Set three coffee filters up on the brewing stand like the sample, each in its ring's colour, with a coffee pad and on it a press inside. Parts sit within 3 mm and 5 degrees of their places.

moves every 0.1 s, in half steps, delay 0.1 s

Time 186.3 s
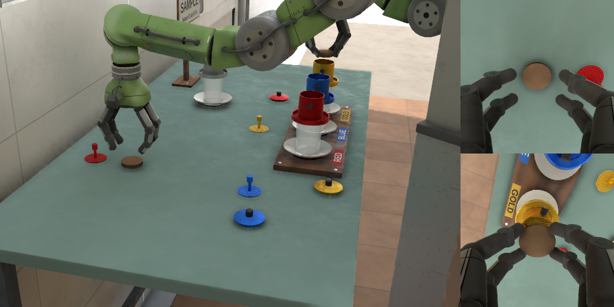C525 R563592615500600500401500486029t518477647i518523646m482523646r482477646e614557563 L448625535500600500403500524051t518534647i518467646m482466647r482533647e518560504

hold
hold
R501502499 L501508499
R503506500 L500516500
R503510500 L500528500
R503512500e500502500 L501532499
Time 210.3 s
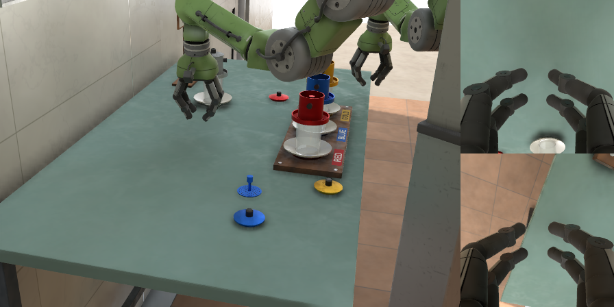C525 R603622654499599512401500485027t518479647i518522646m482521647r482479646e617568571 L483620570503599511403500523025t518520647i518480647m482480646r482521646e533566506

B493480545
B492475555
B491471564
B491468572
B491466578
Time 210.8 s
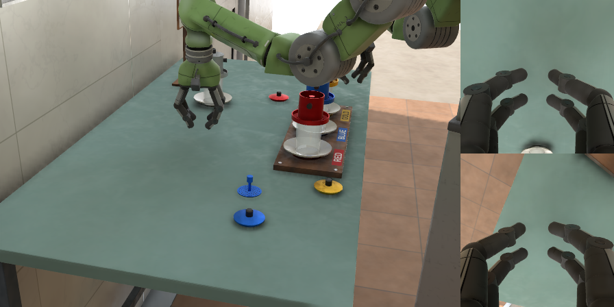C525 R590622658497599512405500469027t518479647i518522646m482521647r482479646e616568578 L485619556501599512400500506025t518520647i518480647m482480646r482521646e545566501

B491464581
B490463583
B490463583
B490464582
B490465578
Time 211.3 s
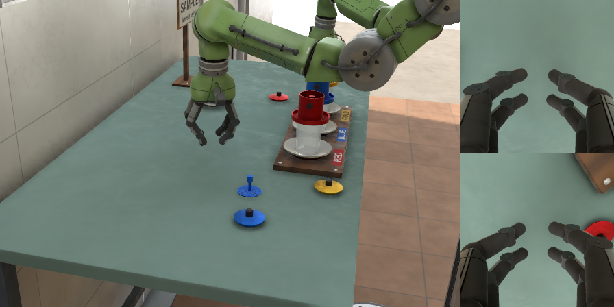C525 R564622661493599510418500443027t518479647i518522646m482521647r482479646e612568592 L493620532498599511403501477025t518520647i518480647m482480646r482521646e565566497

B491468573
B492471566
B493475557
B493478548
B494483537
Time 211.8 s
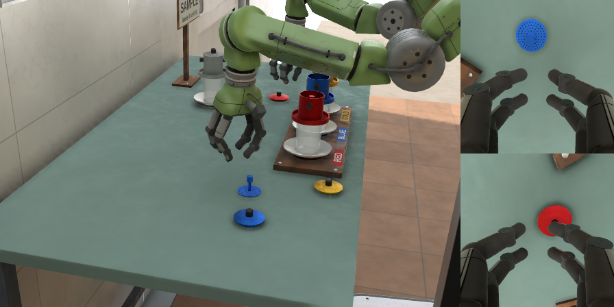C525 R542622656491599508434500425027t518479647i518522646m482521647r482479646e606568601 L505619515495599510411500454025t518520647i518480647m482480646r482521646e584566498

B496489526
B498495514
hold
hold
hold
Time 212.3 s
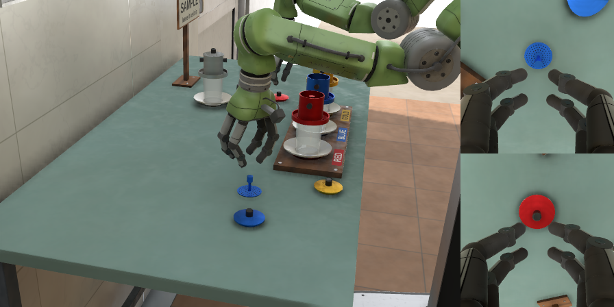C525 R535622654490599507441500419027t518479647i518522646m482521647r482479646e603568604 L510619510494599510415500447025t518520647i518480647m482480646r482521646e590566499

hold
hold
R503508503 L503506503
R503516506 L501516504
R503526503 L501528501
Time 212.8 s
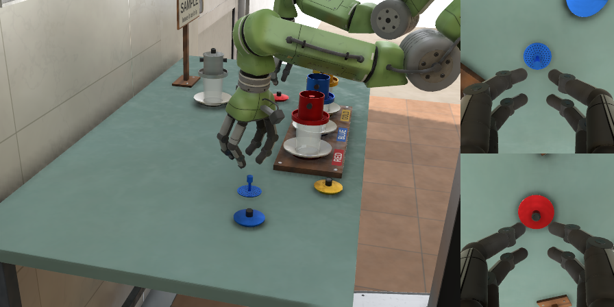C525 R535623654490599507441500419027t518479647i518522646m482521647r482479646e603568604 L510620509494599510415500447025t518520647i518480647m482480646r482521646e590566499

R501532499 L500532500
R501534499 L501532499
R501528499 L501526499
R503518500 L504518499
R503510500 L503510500
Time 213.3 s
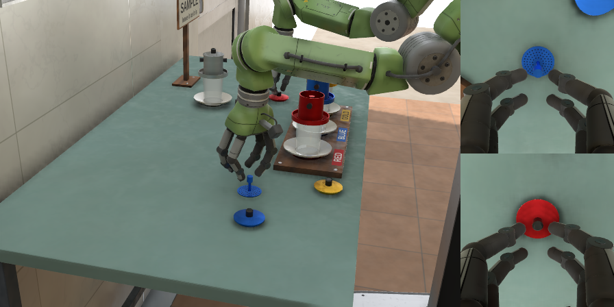C525 R535631654491599507441500419027t518479647i518522646m482521647r482479646e603569604 L510628510495599510415501447025t518520647i518480647m482480646r482521646e590567499

hold
hold
R501500499
Rt500506500i500495500m500495500r500505500 Lt500494500i500506500m500505500r500496500
Rt500511500i500490500m500489500r500510500
Rt500503499i500497499m500496499r500503499 Lt500494500r500496500
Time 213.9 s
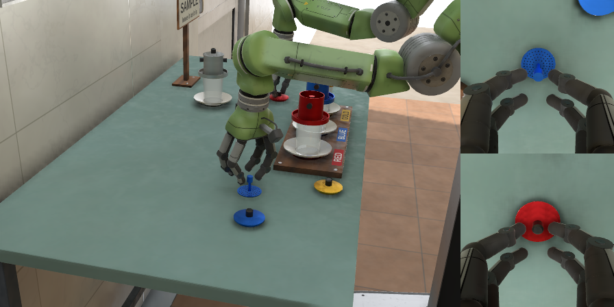C525 R535632654490599507441500419025t518480647i518521646m482521647r482480646e603569604 L510629510494599510415500447023t518519647i518481647m482481646r482520646e590568499

Rt500506498i500490498m500491497r500509498 Lt500494500i500506500m500505500r500496500
Rt500508497i500488496m500489496r500511496 Lt500495500i500506500m500505500r500496500
Ri500489497 Lm500505500r500496500
Rr500506498 Lt500500499i500501499m500504500r500496500
Rm500497499 Lr500496500
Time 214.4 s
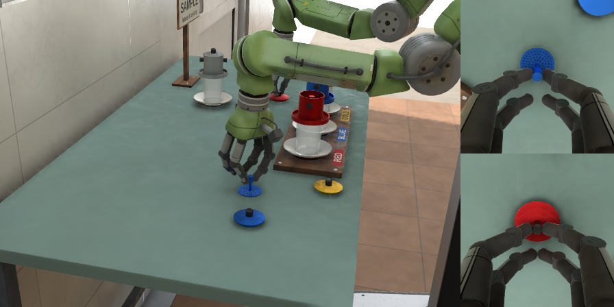C525 R535632654491599507441500419010t518488646i518513645m482508644r482492644e603569604 L510629510494599510415500447010t518512647i518487648m482488647r482514646e590568499

Lt500494498i500508497m500504498r500496499
Lt500490496i500513495m500508496r500493496
Lt500490497i500514495m500508496r500493496
hold
hold
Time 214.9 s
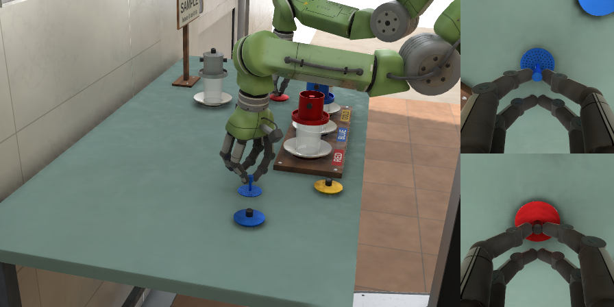C525 R535632654491599507441500419010t518488646i518513645m482506644r482493644e603569604 L510629510494599510415500447008t518511647i518488647m482495644r482508644e590568499

L503490500
L503478503
L504458510
L508440520
L515422538
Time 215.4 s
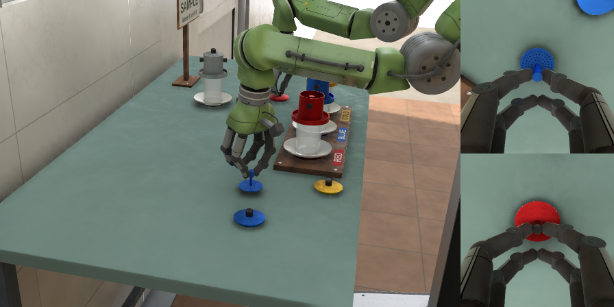C525 R535632654491599507441500419010t518488646i518513645m482506644r482493644e603569604 L510626510494599510415500447008t518511647i518488647m482495644r482507644e591567499

L522414557
L528412571
L532416578
L537422582
L539426585
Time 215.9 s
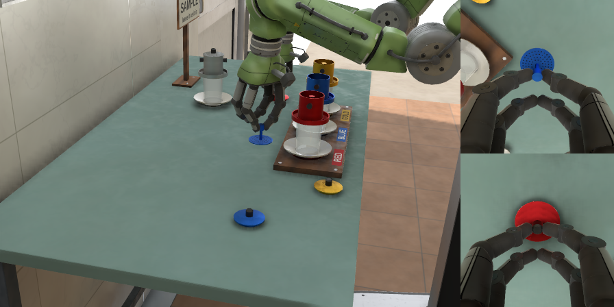C525 R535632654491599507441500419010t518488646i518513645m482506644r482493644e603569604 L516604525493599510415499447008t518511647i518488647m482495644r482507644e592563502

L544432589
L548438591
Re500502500 L551448593e506460523
Re500504500 L556458596e510454521
L562468596
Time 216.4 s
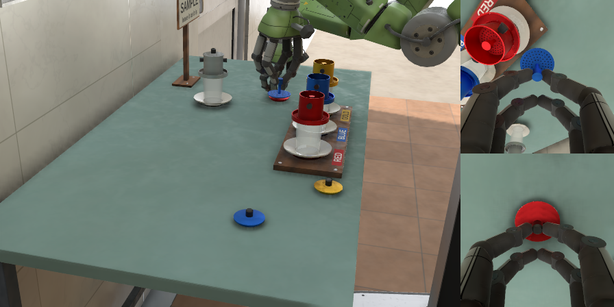C525 R535632654491599507441500419009t518488646i518513645m482506644r482493644e603569604 L527588548493599510415500447008t518511647i518488647m482495644r482507644e593556508

L566480595
L569492595
L569500592
Re500502500 L568508585e508504528
L562512574
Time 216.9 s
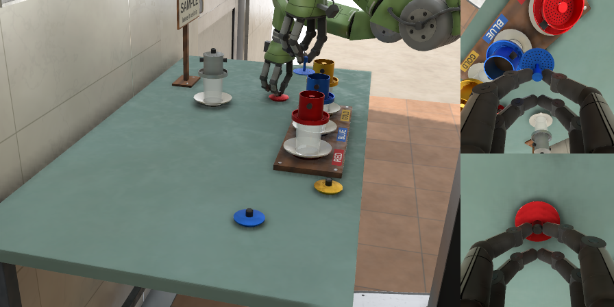C525 R535632654491599507441500420009t518488646i518513645m482506644r482493644e603570604 L543583572494599509415499447008t518511647i518488647m482495644r482507644e595552515

L545516551
L525516528
L510510510
hold
hold
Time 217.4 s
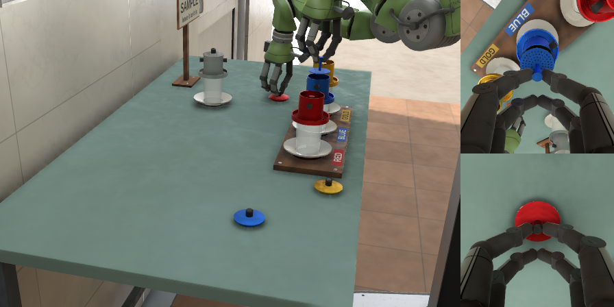C525 R535632654491599507441500420009t518488646i518514645m482506644r482493644e603570604 L553587585494599509415500447008t518511647i518488647m482495644r482507644e596554519

hold
hold
hold
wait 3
L501504496
L500512497
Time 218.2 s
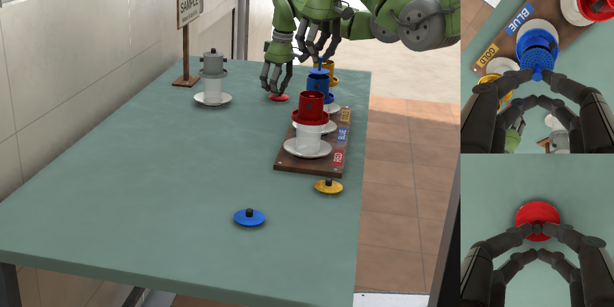C525 R535632654491599507441500420009t518488646i518514645m482506644r482493644e603570604 L552587584494599510415500447008t518511647i518488647m482495644r482507644e596554519

L501522499
L501526499
L501528499
L501528499501500501500
L503524497
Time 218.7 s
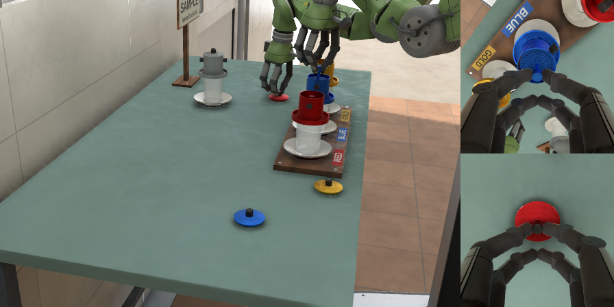C525 R535632654491599507441500420009t518488646i518514645m482506644r482493644e603570604 L552592584494599510415500447008t518511647i518488647m482495644r482507644e596557518

L503520497
L503512497
L504506499
L501502499
hold
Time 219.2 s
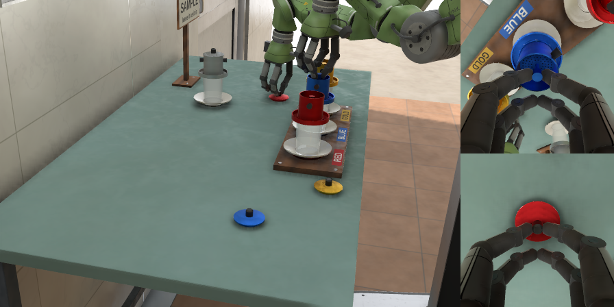C525 R535632654491599507441500420009t518488646i518514645m482506644r482493644e603570604 L552597584494599510415500447008t518511647i518488647m482495644r482507644e597559517

hold
hold
R501492496 Lt500495498i500506498m500502499r500498499
R500482489 Lt500501500i500501500m500501500r500499500
R493470470 Li500499500m500499500r500501500
R486464446 L503496497t500502500i500499500m500498500r500502500
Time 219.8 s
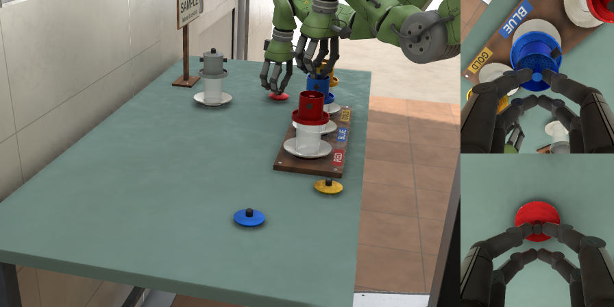C525 R535630653491599507441500419009t518488646i518513645m482506644r482493644e604570604 L552597584494599510415500447010t518512647i518487647m482494644r482508644e597559517

R480460421 L503488497t500502500i500498500m500497500r500503500
R478458401 L500478492t500499500i500501500m500500499r500500499
R478458392 L493472476t500505499i500495499m500494500r500505500
R479460388 L483472455t500508499i500492499m500489501r500510501
R482458388 L473476431i500493499m500488502r500510502
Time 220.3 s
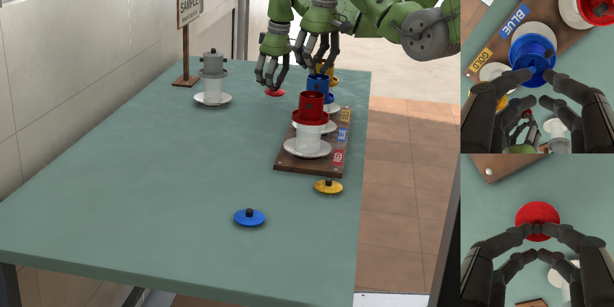C525 R529620631490599508441501419009t518488646i518513645m482506644r482493644e607569599 L551593581494599510415500447016t518516647i518484647m482490644r482511644e597558517

R486454390 L465482411m500491502r500507502
R492452390 L459488399r500504501
R496448391 L458492398m500497501r500502501
R500446393 L458498398497500500500
R504442394 L458504395
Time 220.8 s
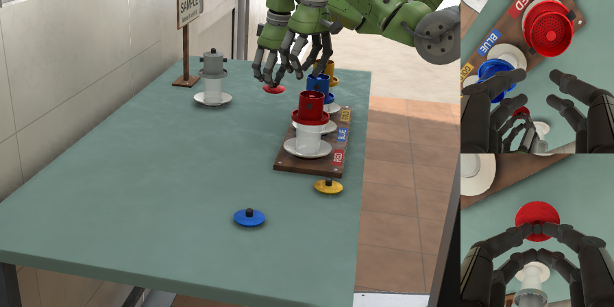C525 R527608603490599508441501420009t518488646i518513645m482506644r482493644e607567597 L541589558494599511415501447027t518522646i518479646m482479646r482521646e600556507

R512442395 L459510397
R519442397 L458518398
R524446397 L458524401
R530448397 L459530399
R537456395 L461534401
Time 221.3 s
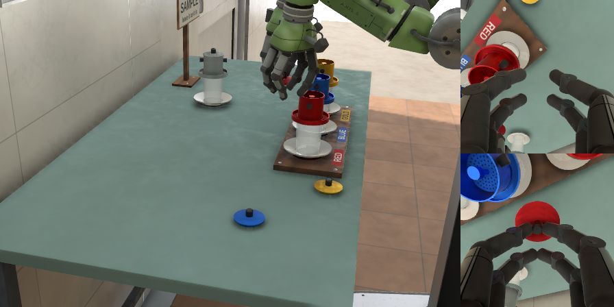C525 R531594576490599508441500419009t518488646i518513645m482506644r482493644e604562594 L530593532494599511415501447027t518522646i518479646m482479646r482521646e602556501

R541464397 L461538404
R545478404 L459540405
R545492415 L459542405
R534506441 L461544407
R520512466 L462548408
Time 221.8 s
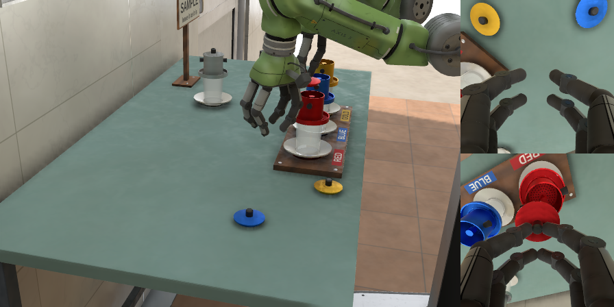C525 R541588552490599508441501419009t518488646i518513645m482506644r482493644e604556590 L520604507495599511415501447027t518522646i518479646m482479646r482521646e599559499

R510510487 L463550409
R506504497 L463550412
L468550422
L473550436
L485542459
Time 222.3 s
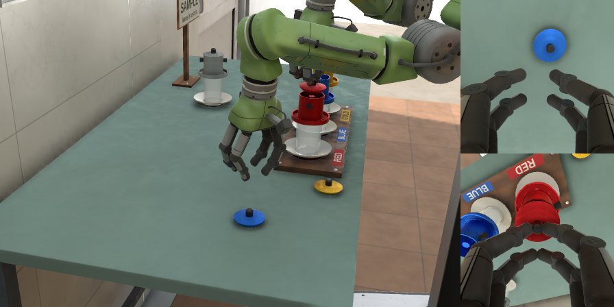C525 R543590550490599507441500419009t518488646i518513645m482506644r482493644e604558590 L511615487495599511415501447028t518522646i518479646m482479646r482521646e590561494

L492530480
L497514494
L500504500
hold
hold
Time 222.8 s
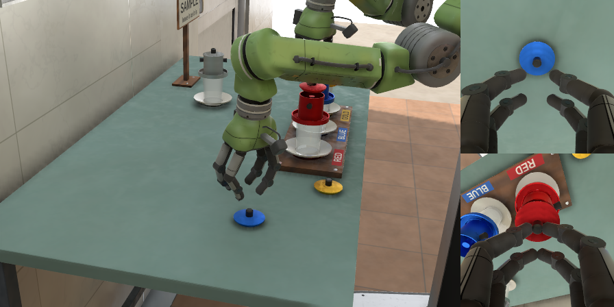C525 R543590550491599507441500419009t518488646i518513645m482506644r482493644e604558590 L509622481494599510415500447028t518522646i518479646m482479646r482521646e587562493

L501498501
hold
hold
L503498503
hold
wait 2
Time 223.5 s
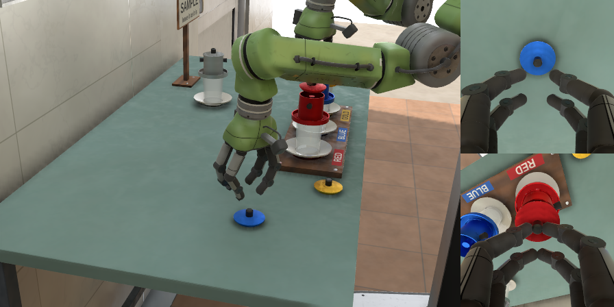C525 R543590550491599507441500419009t518488646i518513645m482506644r482493644e604558590 L509622482494599510415500447028t518522646i518479646m482479646r482521646e588562493

R501502501 L501506501
R501506501 L501516501
R501512501e503502503 L501528501
R501514501e504500504 L501534501
R503514500 L501532501
R503510500 L501528501
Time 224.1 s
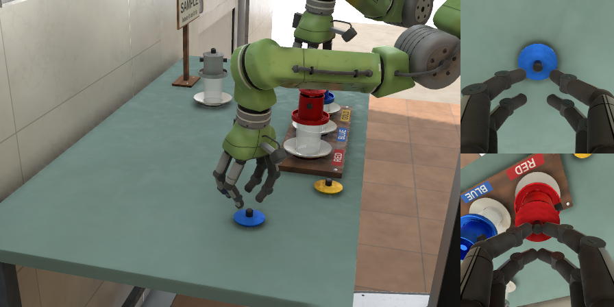C525 R543592550491599507441500419009t518488646i518513645m482506644r482493644e605558590 L509626482494599510415500447028t518522646i518479646m482479646r482521646e587563493

R503506500 L501518501
R501504501 L503510500
L503502500
R503500503
L501500501
